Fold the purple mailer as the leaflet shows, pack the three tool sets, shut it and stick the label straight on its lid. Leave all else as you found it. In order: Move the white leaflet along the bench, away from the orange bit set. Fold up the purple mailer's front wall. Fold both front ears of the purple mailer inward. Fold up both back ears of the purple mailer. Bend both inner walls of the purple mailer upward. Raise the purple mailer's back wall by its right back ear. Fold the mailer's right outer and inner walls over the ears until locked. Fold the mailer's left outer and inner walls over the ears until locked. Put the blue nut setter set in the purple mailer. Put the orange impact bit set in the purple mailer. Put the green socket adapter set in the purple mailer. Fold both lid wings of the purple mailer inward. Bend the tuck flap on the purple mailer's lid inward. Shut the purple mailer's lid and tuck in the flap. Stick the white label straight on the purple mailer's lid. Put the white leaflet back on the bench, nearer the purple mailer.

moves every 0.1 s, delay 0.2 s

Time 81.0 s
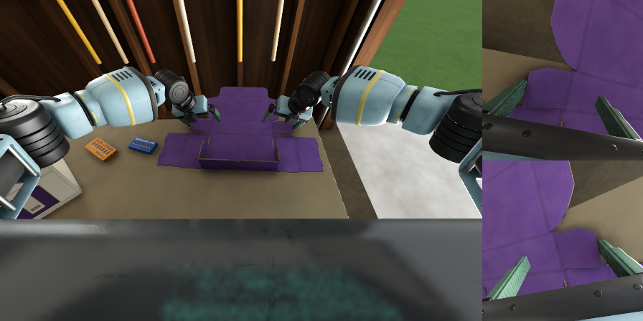C556 R534627380478592533597525494110e594554306 L464626383525591532597474498110e406558305 E500556

R492493500499500501500 L508493499499501499500
R491492500497500500500 L509492499497501501500
R490492500494499499500 L511492500494501502500
R489493501491498497500 L512493500491502504500
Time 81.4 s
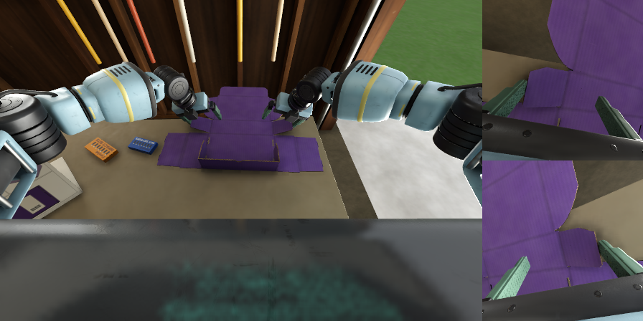C556 R533624380478592533597525494110e594552306 L465623383525592531597474498110e406556305 E500556

R489493501488497495500 L512493500489503507500
R488493500486496493500 L512492499487503508500
R487494499486496492500 L512493499487503509500
R486495499487497492500 L512494499488503510500
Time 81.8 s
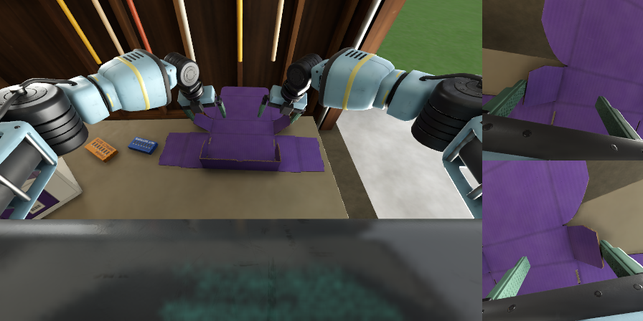C556 R529621380483597518598518494110e585550309 L470621383518597517598482498110e416554309 E500556

R489497499491498494500 L509496498491502508500
R495499499496499497500 L505497498
hold
hold
